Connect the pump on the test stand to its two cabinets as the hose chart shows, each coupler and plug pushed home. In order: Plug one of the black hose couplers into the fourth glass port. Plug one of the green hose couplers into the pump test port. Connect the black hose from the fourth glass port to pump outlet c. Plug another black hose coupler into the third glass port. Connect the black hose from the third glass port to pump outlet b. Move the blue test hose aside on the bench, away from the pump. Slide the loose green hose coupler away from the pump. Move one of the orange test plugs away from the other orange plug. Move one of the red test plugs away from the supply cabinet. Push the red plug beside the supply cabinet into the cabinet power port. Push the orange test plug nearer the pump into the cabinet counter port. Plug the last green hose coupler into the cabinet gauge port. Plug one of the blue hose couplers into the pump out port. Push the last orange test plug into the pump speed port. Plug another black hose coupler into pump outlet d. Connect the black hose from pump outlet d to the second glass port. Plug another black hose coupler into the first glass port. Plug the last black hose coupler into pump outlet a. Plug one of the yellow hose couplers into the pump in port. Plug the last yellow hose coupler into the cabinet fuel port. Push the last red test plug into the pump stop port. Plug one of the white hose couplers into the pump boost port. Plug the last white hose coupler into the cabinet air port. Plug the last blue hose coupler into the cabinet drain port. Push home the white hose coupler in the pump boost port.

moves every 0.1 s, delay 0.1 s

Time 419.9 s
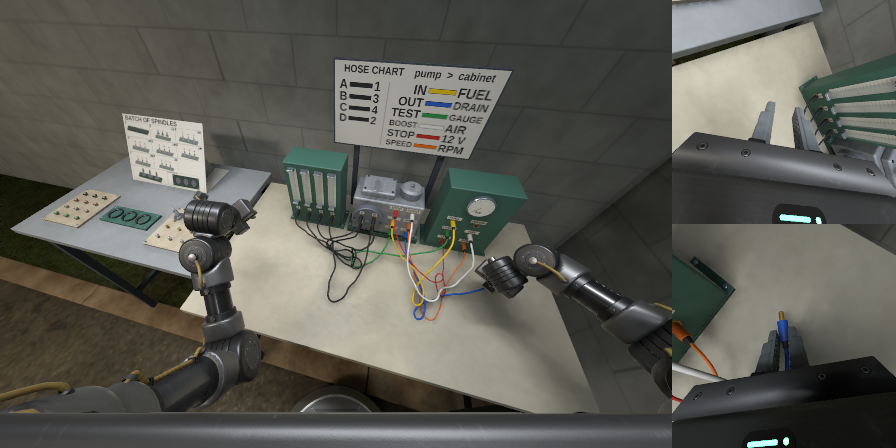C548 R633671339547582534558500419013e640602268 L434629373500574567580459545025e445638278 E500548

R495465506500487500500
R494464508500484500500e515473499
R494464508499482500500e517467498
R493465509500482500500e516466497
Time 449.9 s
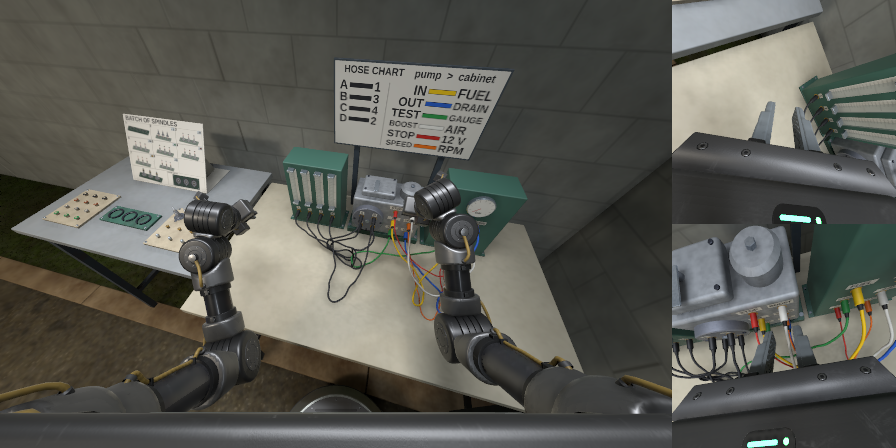C548 R566629375515582555597500474025e572633287 L434629373500574567580459545025e445638278 E500548

Re524495502
Re523494504
Re522492505
Re522490506
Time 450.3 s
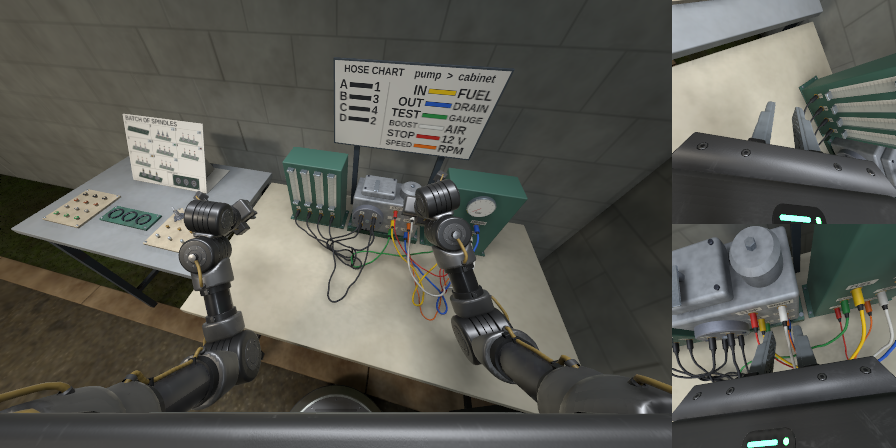C548 R566629375515582555597500474025e582631287 L434629373500574567580459545025e445638278 E500548

Re521488508
Re520487510
Re518485511
Re517484513
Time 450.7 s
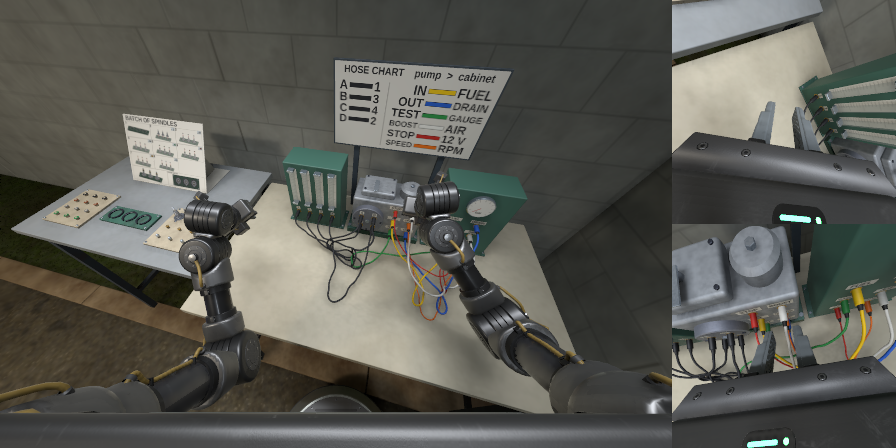C548 R566629375515582556597500474025e590627290 L434629373500574567580459545025e445638278 E500548

Re516482514
R500499498e514485511
R499497494501500500500
R496494487502500500500
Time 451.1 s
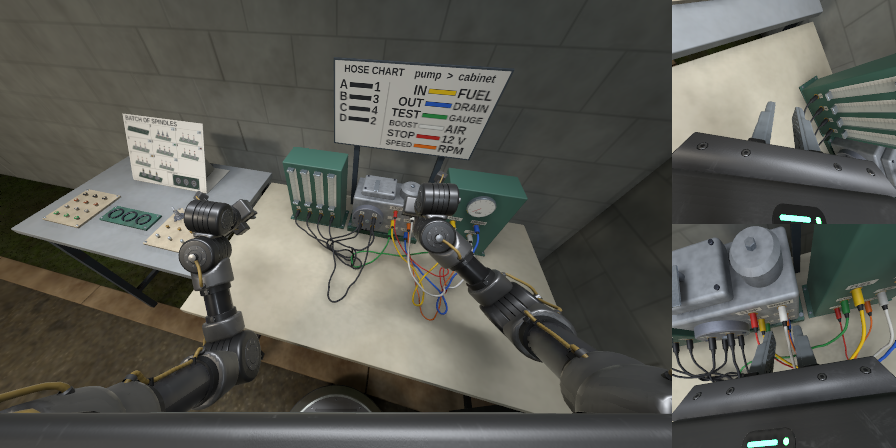C548 R566629374515582556597500474025e597620295 L434629373500574567580459545025e445638278 E500548

R494489478504500499500
R492484469505500499500
R491482462506500498500
R490481459506500498500
